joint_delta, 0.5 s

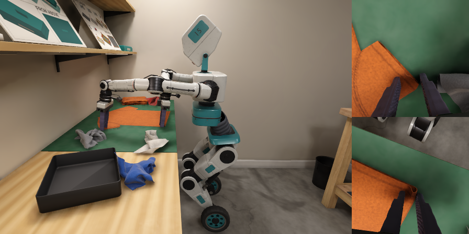R joints 99 -17 -93 84 -87 85 -96, 331 173 15, 11 3 -99, -29 96 0, 22. L joints 100 22 -111 43 -73 76 -161, 673 265 15, 16 0 -99, 0 100 0, 39. Torso joints 223. Base. Camera 172 1336 443, 6 -95 -31, -100 -7 2

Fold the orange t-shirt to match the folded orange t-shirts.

R500521497524497496503484 L497487499504498496517467 B500500500
